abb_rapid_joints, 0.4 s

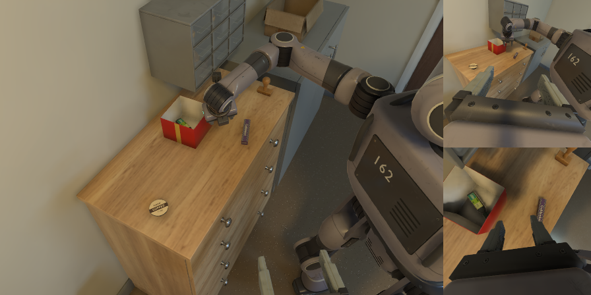R joints 92 67 -93 103 -109 115 123, 391 -469 131, -18 -51 -84, -98 7 17, 55. L joints 60 34 -28 95 -57 84 -41, 427 99 323, -19 -94 -28, -98 19 5, 94. Torso joints 380. Camera 603 270 864, -18 -63 -75, -96 28 0
T_ROB_R: MoveAbsJ [91.9,67.1,-93.0,103.2,-109.1,115.0,123.1], vmax, fine, tool0;
T_ROB_R: g_MoveTo 54.9;
T_ROB_L: MoveAbsJ [59.9,34.0,-28.2,94.8,-57.3,83.9,-40.7], vmax, fine, tool0;
T_ROB_L: g_MoveTo 94.0;
Set_torso [380.1];

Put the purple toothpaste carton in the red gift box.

T_ROB_R: MoveAbsJ [95.5,67.7,-103.5,113.0,-105.1,114.8,151.4], vmax, fine, tool0;
T_ROB_L: MoveAbsJ [60.2,34.1,-28.4,94.7,-57.1,83.9,-40.6], vmax, fine, tool0;
Set_torso [377.9];
